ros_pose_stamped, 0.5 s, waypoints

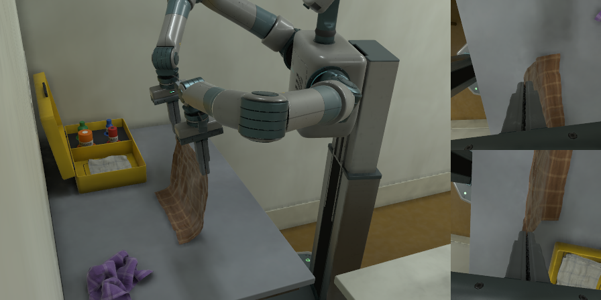R 525 -33 255, -13 -3 -99, 96 25 -13, 2. L 451 233 253, -13 -4 -99, 95 26 -14, 2. Base. Camera 572 1495 1045, -12 -86 -49, -99 12 4
right_pose: {position: {x: 0.5251, y: -0.0327, z: 0.2550}, orientation: {x: -0.609, y: -0.791, z: 0.052, w: 0.042}}
right_gripper: {position: 0.0019}
left_pose: {position: {x: 0.4514, y: 0.2335, z: 0.2532}, orientation: {x: -0.604, y: -0.794, z: 0.056, w: 0.042}}
left_gripper: {position: 0.0019}
base: {forward: 0.0000, left: 0.0000, turn_left: 0.000}

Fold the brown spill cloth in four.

right_pose: {position: {x: 0.4753, y: -0.0466, z: 0.2074}, orientation: {x: -0.606, y: -0.789, z: 0.080, w: 0.064}}
right_gripper: {position: 0.0029}
left_pose: {position: {x: 0.4011, y: 0.2210, z: 0.2052}, orientation: {x: -0.603, y: -0.791, z: 0.084, w: 0.059}}
left_gripper: {position: 0.0022}
base: {forward: -0.0003, left: 0.0005, turn_left: 0.000}
